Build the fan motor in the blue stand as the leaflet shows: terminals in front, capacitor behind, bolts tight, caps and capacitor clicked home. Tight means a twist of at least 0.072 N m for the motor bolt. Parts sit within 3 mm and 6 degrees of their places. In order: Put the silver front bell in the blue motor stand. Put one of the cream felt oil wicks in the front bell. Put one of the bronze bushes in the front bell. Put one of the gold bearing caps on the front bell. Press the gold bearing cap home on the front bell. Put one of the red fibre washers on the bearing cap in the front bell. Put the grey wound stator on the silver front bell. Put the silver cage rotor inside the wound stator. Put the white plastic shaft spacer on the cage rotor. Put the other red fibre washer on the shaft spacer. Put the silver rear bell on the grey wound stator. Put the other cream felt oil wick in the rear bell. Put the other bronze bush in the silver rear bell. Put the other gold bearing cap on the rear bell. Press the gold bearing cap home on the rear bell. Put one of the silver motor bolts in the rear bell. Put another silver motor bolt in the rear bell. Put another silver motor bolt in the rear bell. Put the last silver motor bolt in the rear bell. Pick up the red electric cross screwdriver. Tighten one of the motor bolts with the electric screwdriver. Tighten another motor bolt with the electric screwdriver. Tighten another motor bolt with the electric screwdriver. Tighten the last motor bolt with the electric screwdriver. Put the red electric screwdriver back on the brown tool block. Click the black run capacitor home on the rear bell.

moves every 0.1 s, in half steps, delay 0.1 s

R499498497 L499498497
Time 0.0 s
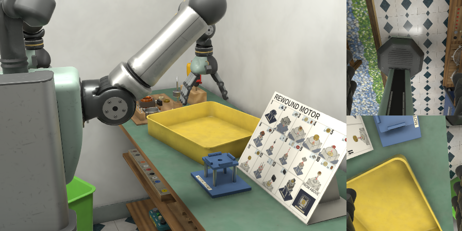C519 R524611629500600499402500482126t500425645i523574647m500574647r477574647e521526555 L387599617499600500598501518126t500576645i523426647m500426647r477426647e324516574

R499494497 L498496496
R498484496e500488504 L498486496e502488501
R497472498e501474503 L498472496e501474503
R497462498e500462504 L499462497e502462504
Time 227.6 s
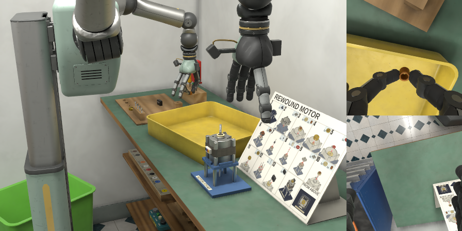C519 R539570480499600500480500598126t500425645i523574647m500574647r477574647e464485480 L517636746501600501576499565010t500515645i523416642m500487646r477417643e448538744

L512454384
L512458382e532476489
L513462380e542464483
L512466377e553462478
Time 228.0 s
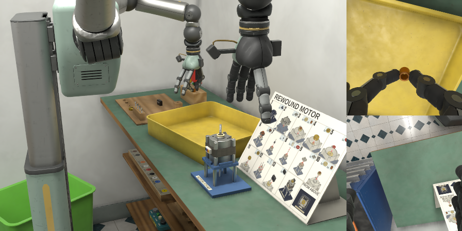C519 R539570480499600500480500598126t500425645i523574647m500574647r477574647e464485480 L520627721500600501576499565010t500515645i523418643m500487646r477418643e453533742

L512468377e562458469
L512470377e568464463
L513470375e571466458
L512474377e575460447
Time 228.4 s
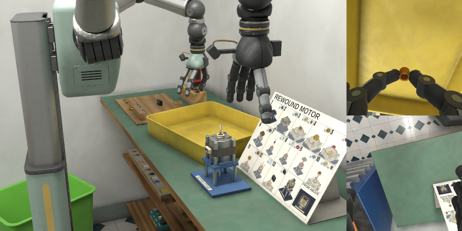C519 R539570480499600500480500598126t500425645i523574647m500574647r477574647e464485480 L523621694500600501576499565010t500515645i523418643m500487646r477418643e467525734

L512476377e579460437
L513478375e579470433
L514480378499500502500e577480429
L514484378e575486424
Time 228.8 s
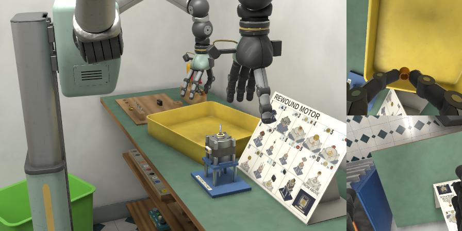C519 R539570480499600500480500598126t500425645i523574647m500574647r477574647e464485480 L526616667500600501576499565009t500515645i523418643m500487646r477418643e483518720

L513486375e573490415
L514490378e565486409
L514492378e558474397
L514492378e552480392
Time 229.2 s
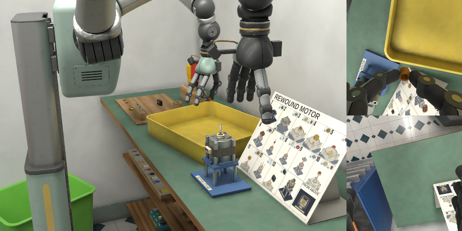C519 R539571480499600500480500598126t500425645i523574647m500574647r477574647e464485480 L529614643499600501576500565009t500515645i523418643m500487646r477418643e495515705

L512496377e548496391
L514500378
L515500384
L512500400
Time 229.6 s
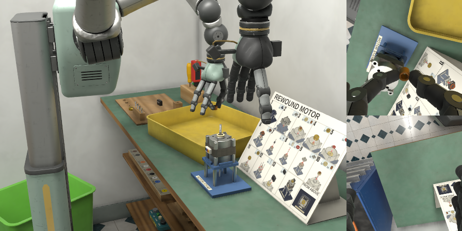C519 R539571480499600500480500598126t500425645i523574647m500574647r477574647e464485480 L533614613499600501576500565009t500515645i523418643m500487646r477418643e507514676

L508500419
L505500445
L500500468
L499500486
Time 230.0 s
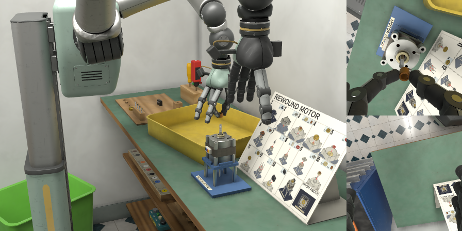C519 R539571480499600500480500598126t500425645i523574647m500574647r477574647e464485480 L535614600500600501576499565009t500515645i523418643m500487646r477418643e509516663

L499498497
hold
hold
hold
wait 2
